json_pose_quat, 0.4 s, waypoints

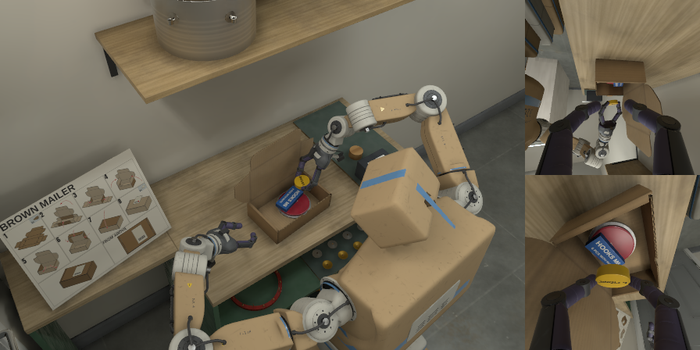R 445 -53 124, 17 45 -87, -91 41 3, 43, tips 0 -30 146, 0 30 146. L 391 218 144, 17 -83 -53, 98 21 0, 34, tips 0 26 146, 0 -25 147. Base. Camera -240 665 1269, 51 -42 -75, -62 -78 0
{"right": {"position": [0.445, -0.053, 0.124], "rotation": [0.202, -0.524, 0.814, 0.148], "gripper": 0.043, "thumb": [0.000, -0.030, 0.146], "index": [0.000, 0.030, 0.146]}, "left": {"position": [0.391, 0.218, 0.144], "rotation": [0.376, 0.549, 0.680, -0.307], "gripper": 0.034, "thumb": [0.000, 0.026, 0.146], "index": [0.000, -0.025, 0.147]}, "base": [0.000, 0.000, 0.000]}

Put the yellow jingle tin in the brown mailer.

{"right": {"position": [0.449, 0.042, 0.104], "rotation": [0.226, -0.615, 0.730, 0.194], "gripper": 0.028, "thumb": [0.000, -0.016, 0.143], "index": [0.000, 0.010, 0.141]}, "left": {"index": [0.000, -0.025, 0.146]}}
